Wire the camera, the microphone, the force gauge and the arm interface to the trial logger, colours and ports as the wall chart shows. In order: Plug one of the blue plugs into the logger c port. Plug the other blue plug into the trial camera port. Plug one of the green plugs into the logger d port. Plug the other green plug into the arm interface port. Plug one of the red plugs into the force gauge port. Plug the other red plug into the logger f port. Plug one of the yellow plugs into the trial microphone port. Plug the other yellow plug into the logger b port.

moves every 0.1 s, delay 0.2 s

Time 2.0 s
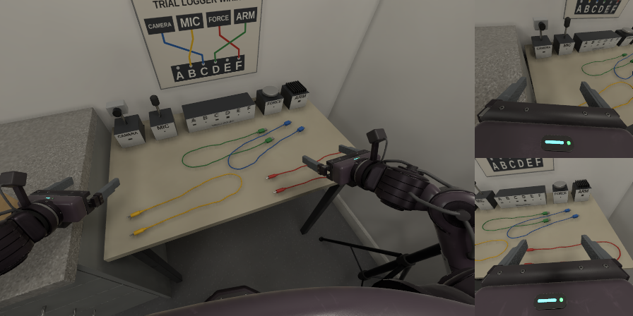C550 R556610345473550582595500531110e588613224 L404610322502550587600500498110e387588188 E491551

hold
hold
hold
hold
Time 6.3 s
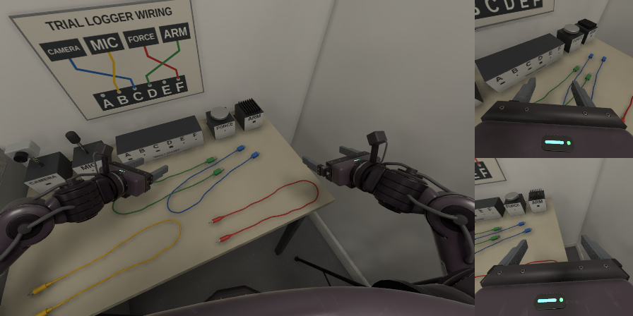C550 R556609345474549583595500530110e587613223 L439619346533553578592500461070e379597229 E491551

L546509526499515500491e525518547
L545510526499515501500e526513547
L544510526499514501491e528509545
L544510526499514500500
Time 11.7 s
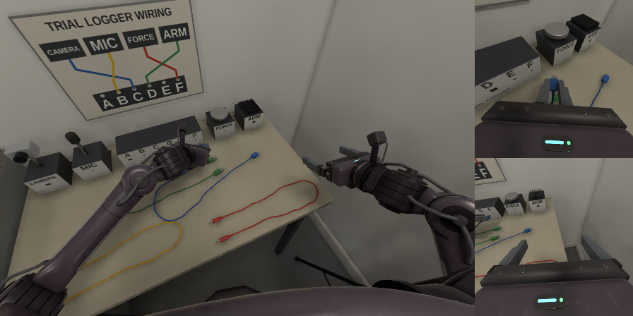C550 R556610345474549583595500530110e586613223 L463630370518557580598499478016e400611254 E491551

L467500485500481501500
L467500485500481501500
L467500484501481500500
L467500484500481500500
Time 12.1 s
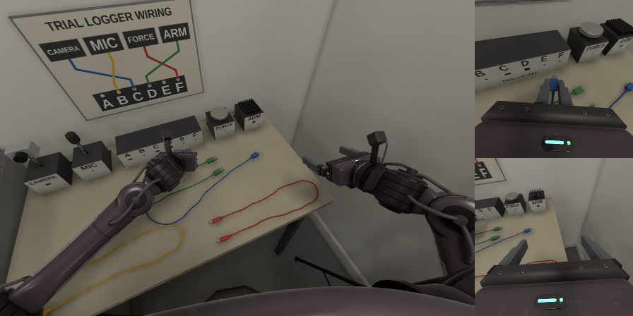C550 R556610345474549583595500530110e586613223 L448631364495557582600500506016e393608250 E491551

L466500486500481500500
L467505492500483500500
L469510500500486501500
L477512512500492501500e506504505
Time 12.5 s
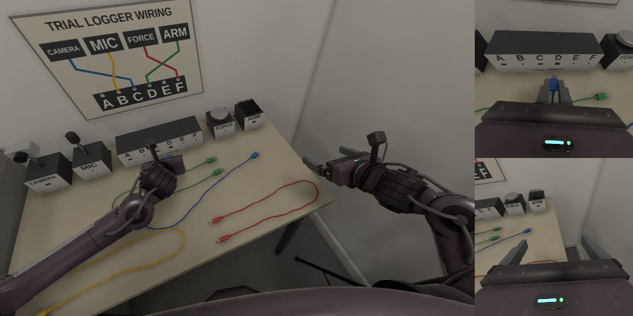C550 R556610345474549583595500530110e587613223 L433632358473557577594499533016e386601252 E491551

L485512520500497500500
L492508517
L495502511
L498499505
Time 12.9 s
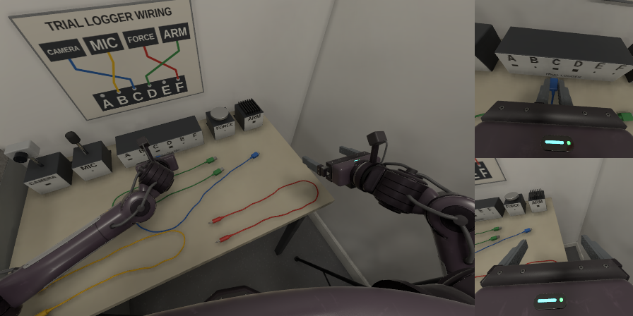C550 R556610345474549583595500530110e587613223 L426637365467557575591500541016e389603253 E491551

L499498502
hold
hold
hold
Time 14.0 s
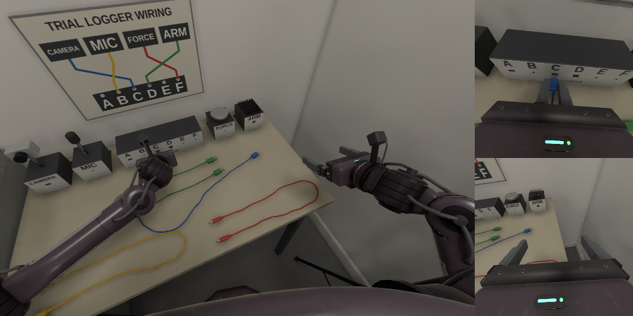C550 R556610345474549583595500530110e587613223 L425637368467557575591500540016e391604254 E491551

L496499506
L495499508
L494499510
L495498509
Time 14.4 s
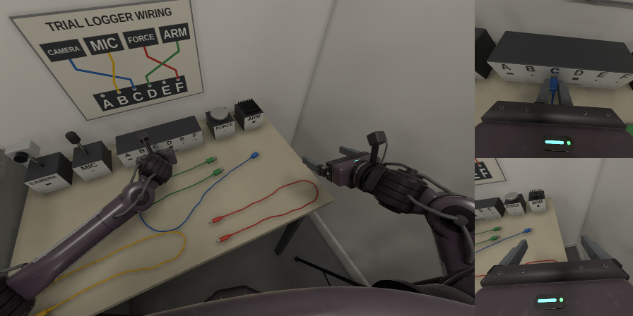C550 R556609345474549583595500530110e586613224 L424637370467558575592500540016e392605255 E491551

L497497505
L498498501
L500500498
L500500497
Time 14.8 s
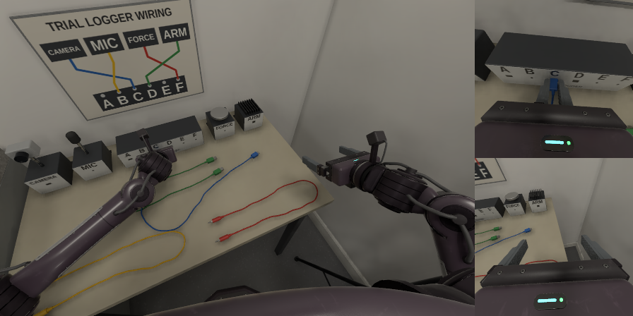C550 R556610345474549583595500530110e587613224 L424637371467558574592500540016e392605255 E491551

hold
hold
E509499
E533495
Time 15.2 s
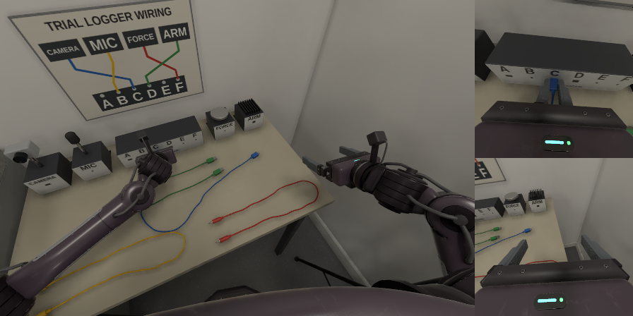C550 R556610345474549583595500530110e587613223 L424637370467557575592500540016e392605254 E491551

E563491
E586488
E589488
E569491
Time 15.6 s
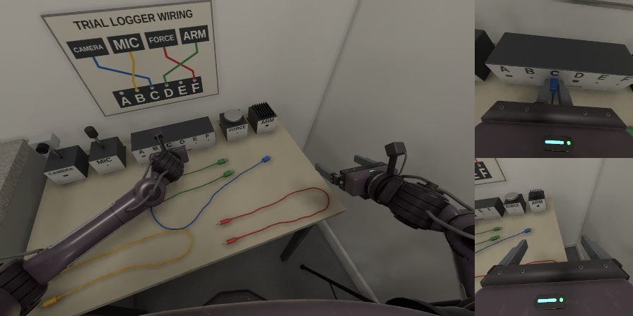C549 R574610333488549586599500514110e583613207 L447637380480557580597500525016e396605271 E501549

hold
hold
hold
hold
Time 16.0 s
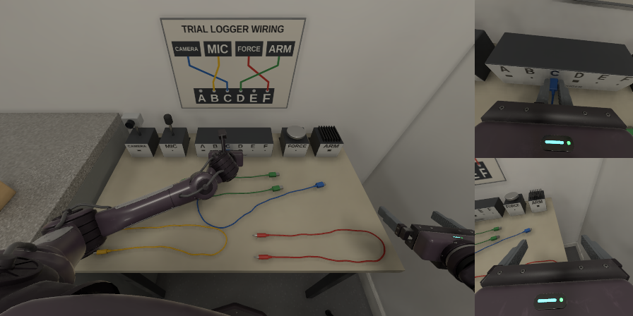C547 R598611306512549586599500486110e573614183 L490638387503557582600500497016e411606296 E517547

hold
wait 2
L499500498500499500513
hold
hold
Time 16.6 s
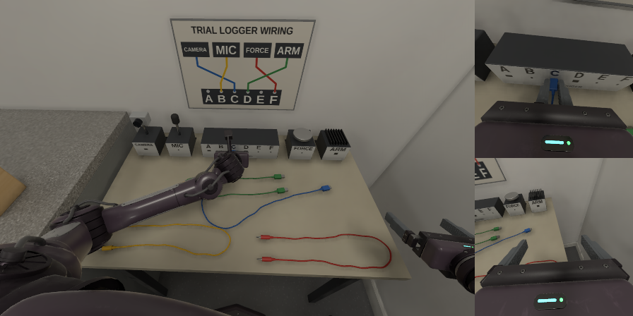C547 R599611305513549586599500485110e572614182 L492638387503557582600499496016e411605297 E517547

hold
hold
hold
L500496493
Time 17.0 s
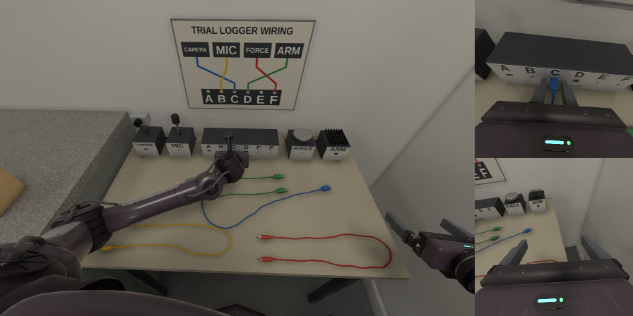C547 R599611305513549586599500485110e572614183 L491638387503557582600500496029e412605297 E517547

L499492482
L500483472500501500500
L503473466500503500500
L512474469500507500500
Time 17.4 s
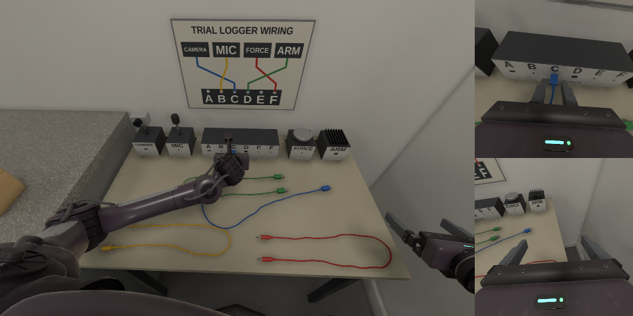C547 R599611305513549586599500485110e572614182 L491635380504557582600500496029e408603297 E517547

L524486477500514500500e502510489
L533497484500518500500e509521482
L535501488500519500500e512522482
L535501489500519500500e513519484
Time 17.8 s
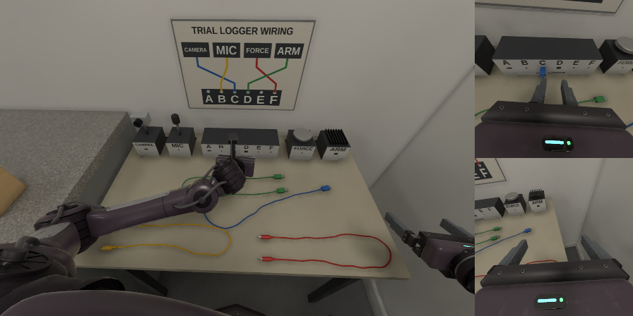C547 R599611305513549586599500485110e573614183 L501628369519557580597500478029e407606294 E517547

L534502488500519500500e514517486
L534502488500519499500e515514489
L534502488500519499500e516511493
L534503488500519500500e517508498
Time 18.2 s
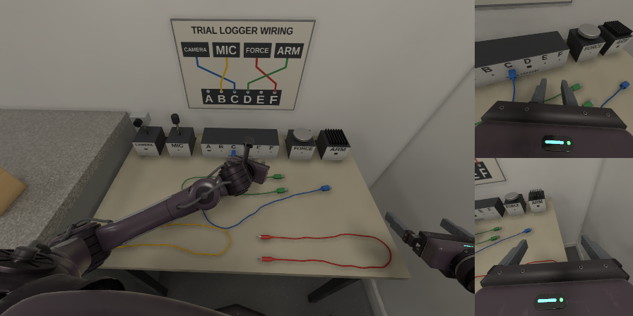C547 R599611305513549586599500485110e573614183 L517629364541557571587500451029e413613288 E517547

L533503487500519500500e517506502
L533502487500519500500e517504506
L533501487500519500500e518502509
L533501487500520500500e520500511
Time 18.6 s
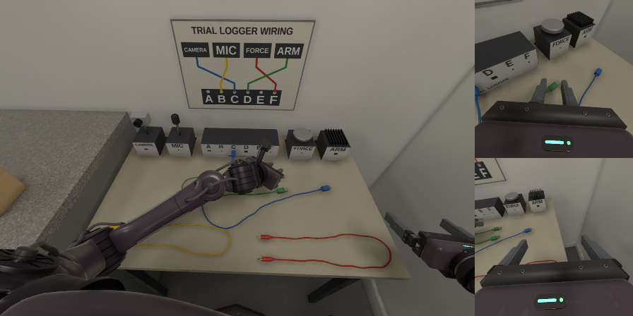C547 R599611305513549586599500485110e572614183 L532631359559557557569500428029e420615289 E517547

L532502487500520500500
L532502487500519499500
L532502487500519499500
L531504488500518500503
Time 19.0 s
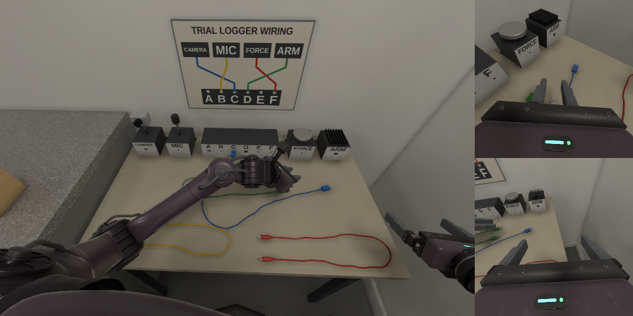C547 R599611305513549586599500485110e572614183 L546632354573557537545500411029e429615294 E517547

L530507490500515500500
L525509493500511500500
L515508497500506500500
L507505499500502500503
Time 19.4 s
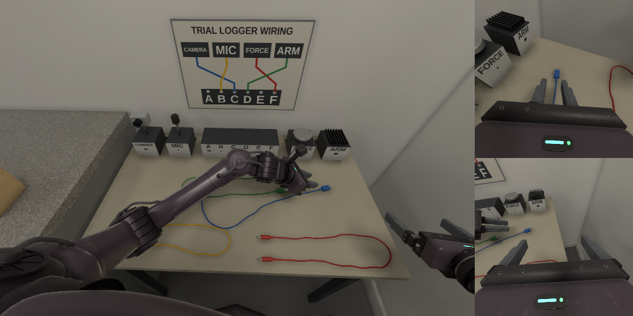C547 R599611305513549586599500485110e572614183 L560635350580557520524500403029e439611300 E517547

L501502500
hold
L499500499
hold
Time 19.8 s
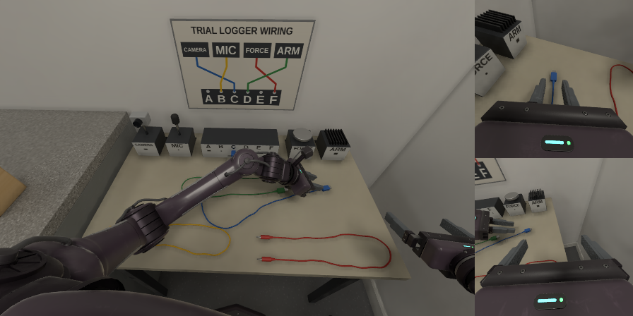C547 R599611305513549586599500485110e572614183 L562637349580557518522500403032e440611301 E517547

hold
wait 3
L507504501e510501499
L516510503
L521515505
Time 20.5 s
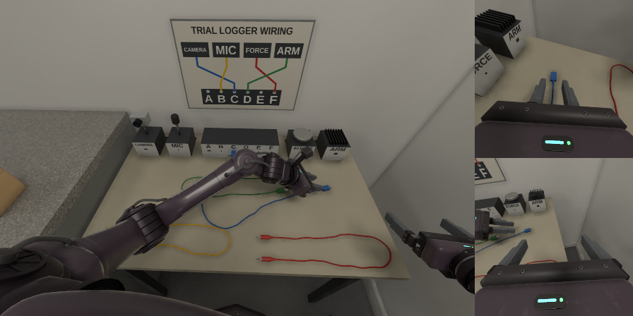C547 R599611305513549586599500485110e572614183 L563638350580557518522500403032e442611300 E517547

L520517505
L515515503
L509512501
L503506501
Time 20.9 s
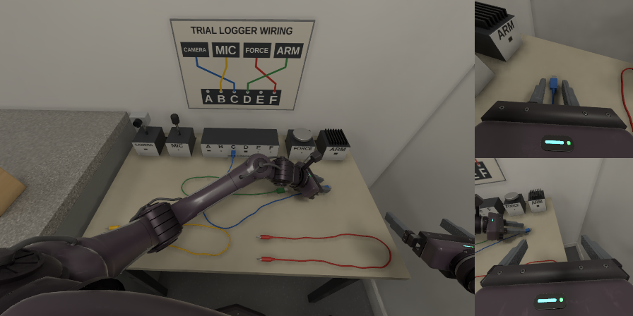C547 R599611305513549586599500485110e572614182 L572645352580557518522500402032e450610301 E517547

hold
hold
L499499499500499500468
hold
hold
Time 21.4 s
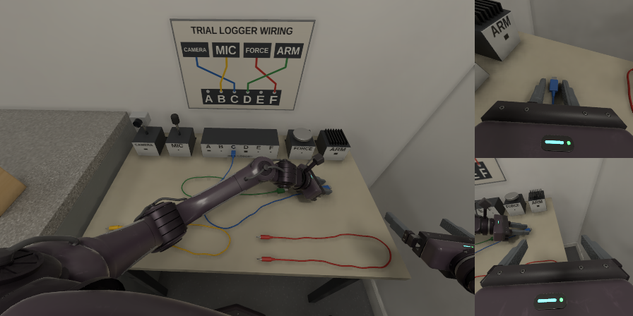C547 R599611305513549586599500485110e572614183 L573647352580557519523500403032e451610301 E517547

hold
hold
hold
hold
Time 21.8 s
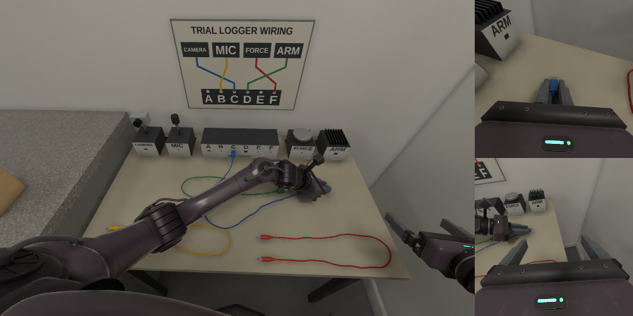C547 R599611305513549586599500485110e572614183 L573647352580557519523500403016e451610301 E517547

hold
L498488500
L496475500
L487466501500498500500e492499502
L475464503500495499500
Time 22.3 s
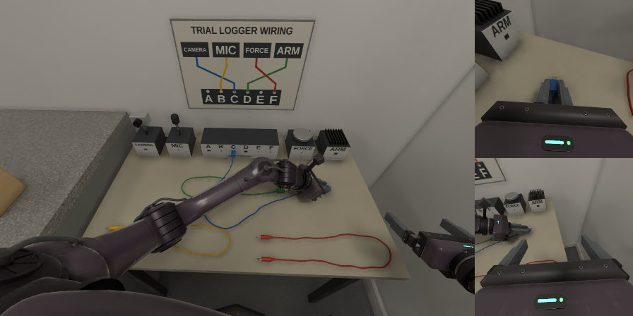C547 R599611305513549586599500485110e572614182 L573643352580557519523500403016e450610302 E517547

L461476505500491500500
L451490507500489500500
L446497507500488500500e460509484
L445499508500488500500e461508482
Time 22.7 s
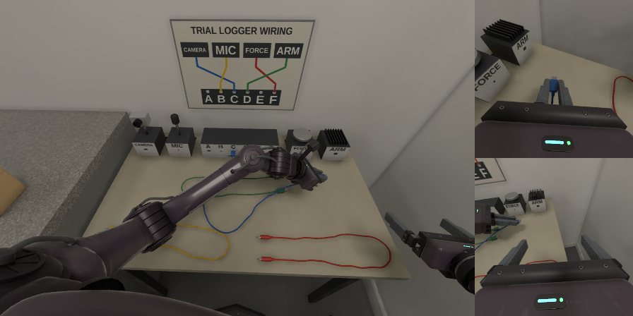C547 R599611305513549586599500485110e572614183 L560631354578557527533500406016e438612300 E517547

L446500507500488500500e461504482
L446501507500488500500e461500482
L445501507500488500500e461497481
L445500508500488500500e462495480
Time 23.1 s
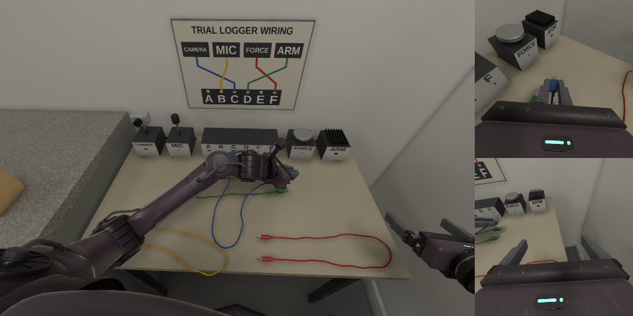C547 R599611305513549586599500485110e572614183 L537631357571557541549500413016e420614291 E517547

L446500508500488500500e464492480
L446500507500488500500e465489480
L446500506500488500500e465487479
L446500506500488500500e467485479
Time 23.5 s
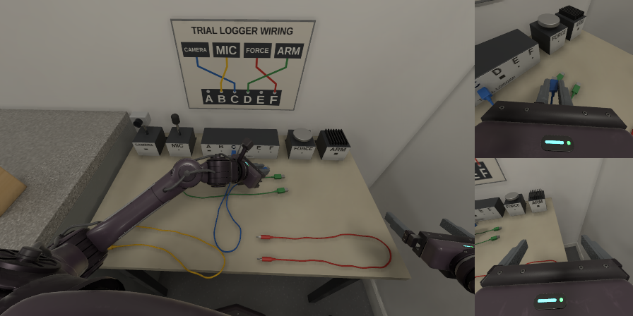C547 R599611305513549586599500485110e572614183 L513631361563557553564500424016e404610282 E517547

L445500507500488500500e468482479
L445500507500488500500e470480480
L446500507500488500500e472478480
L446500507500487500500e475477480
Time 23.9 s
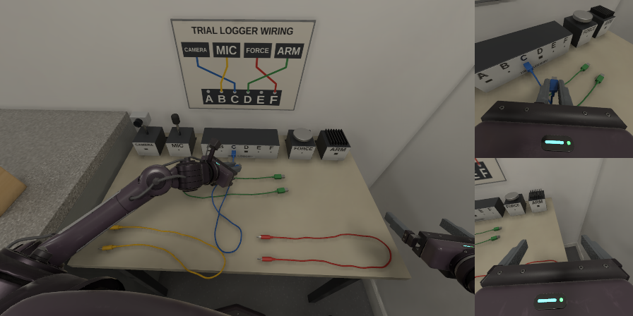C547 R599611305513549586599500485110e573614183 L489631364552557563577500436016e389602273 E517547

L445500506500487500500e478477480
L445500506500488501500e481479479
L446499506501488501500e486483478
L445500506500488500500e490487477
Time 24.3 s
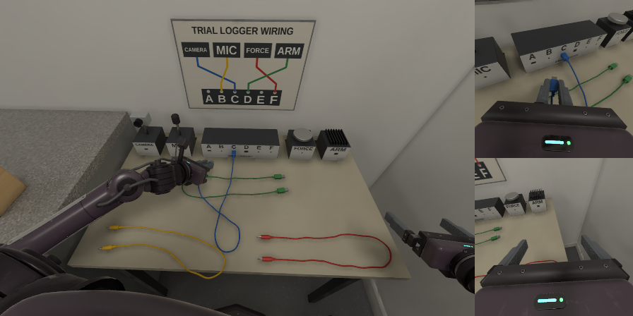C547 R599610306513549586599500485110e573614183 L465632368540557572588499452016e379592264 E517547

L445500506500487500500e494493477
L445500506500487500500e498497478
L445500505500488501500e500499479
L445500505500488501500
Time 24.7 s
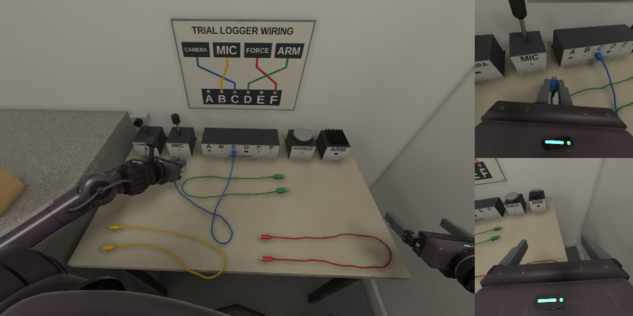C547 R599610306513549586599500485110e573614183 L441631371526557578595499469016e376588254 E517547

L445500506500487500500
L447502507500488500500
L456506512500490500500
L467511517500492500500
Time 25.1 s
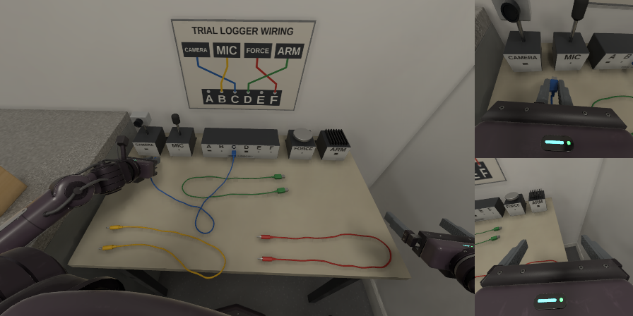C547 R599611306513549586599500485110e573614183 L417632374511557581599499487016e377588247 E517547

L483512523
L496511524
L501505518
L501500510
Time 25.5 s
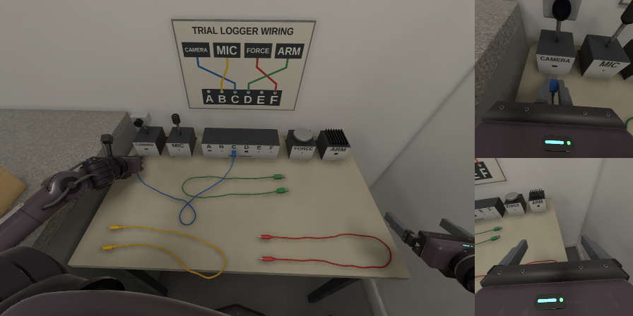C547 R599611306513549586599500485110e573614183 L405637383504557582600499496016e377588255 E517547

L501498504
L501499501
hold
hold
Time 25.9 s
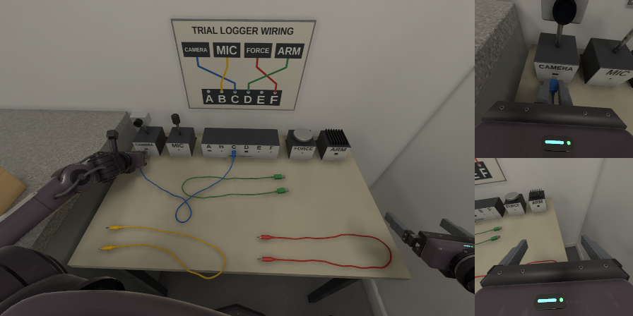C547 R599611306513549586599500485110e573614183 L405638387504557582600500496016e377588258 E517547

hold
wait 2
L502499498
hold
hold
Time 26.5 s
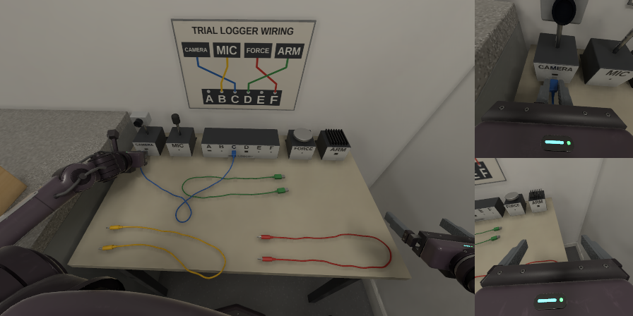C547 R599611306513549586599500485110e573614183 L405638387504557582600500496016e377588258 E517547

hold
L501499501500499501500
L501498503
L501498505500499500500
L501499505
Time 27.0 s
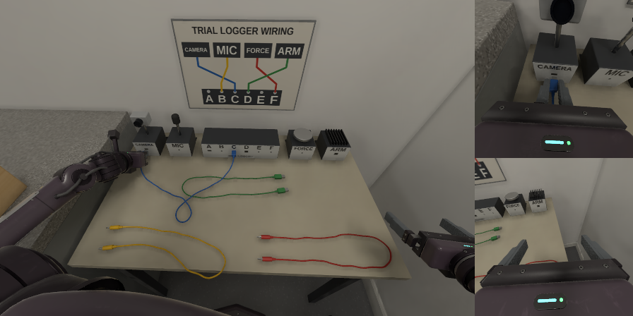C547 R599611306513549586599500485110e573614183 L406638388503557582600500496016e377588259 E517547

L501499505
L501498507
L501498509
L501497511
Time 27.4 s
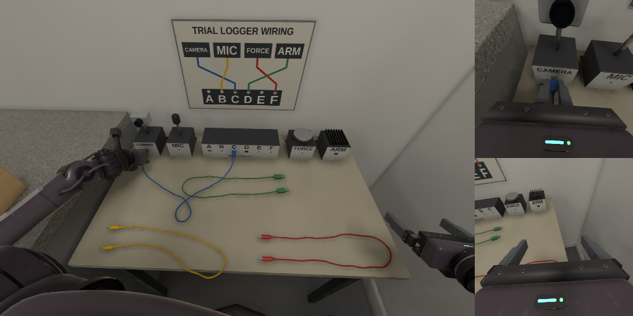C547 R599610306513549586599500485110e573614183 L406638390502558582600500497016e377589262 E517547

L501496509
hold
L501497501
L501498498
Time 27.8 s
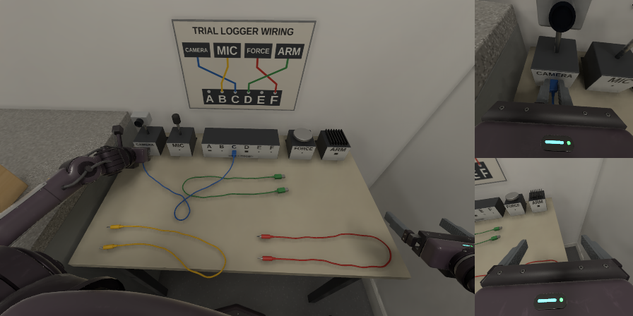C547 R599611306513549586599500485110e573614184 L406638392502559581600500497016e377588264 E517547

L501499497
hold
hold
hold
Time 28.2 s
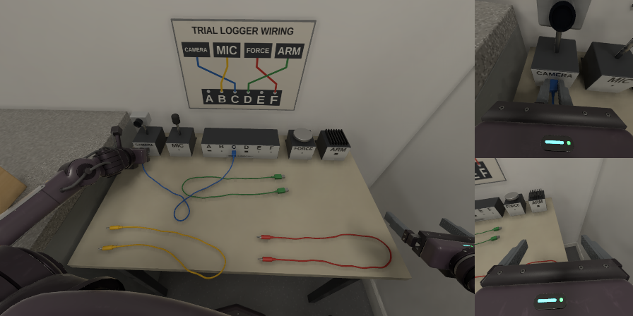C547 R599611306513549586599500485110e573614183 L406638391502557582600500497016e377588262 E517547

L502498498500500500513
hold
hold
hold
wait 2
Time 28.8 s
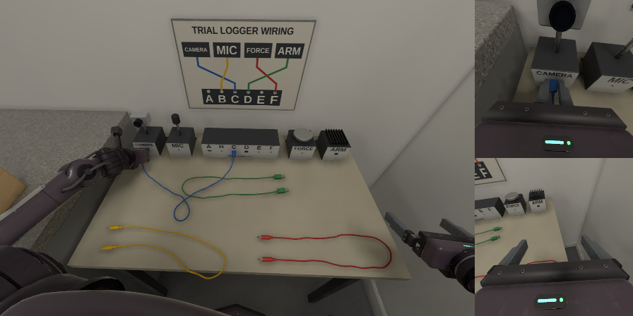C547 R599611305513549586599500485110e573614183 L406638391502557582600500497029e377588262 E517547

L500499497
L500495488
L500489478
L502479470500501500500
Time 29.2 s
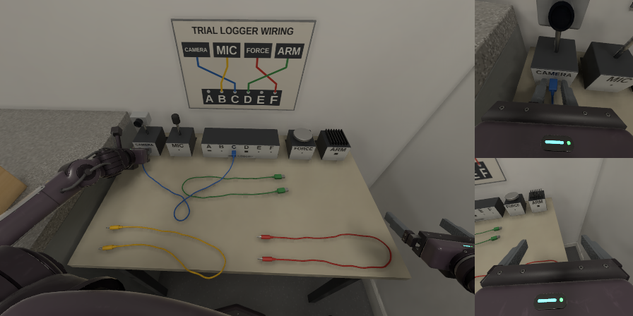C547 R599611306513549586599500485110e573614183 L406638390502557582600500497029e377588260 E517547

L508472468500503500500
L525478476500509500500
L541490486500515500500
L548498493500518500500
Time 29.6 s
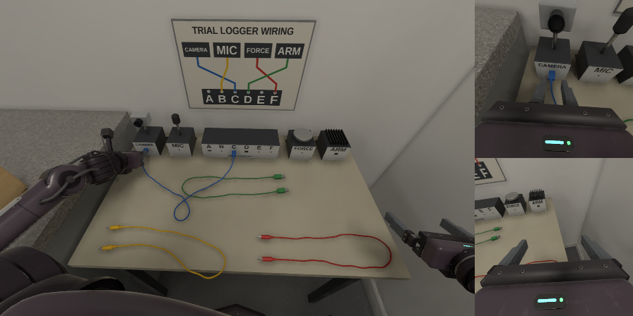C547 R599611306513549586599500485110e573614183 L409629378505557582600500493029e376586249 E517547

L550501496500519500500
L550501496500519500500
L549501495500518500500
L549501494500518500500
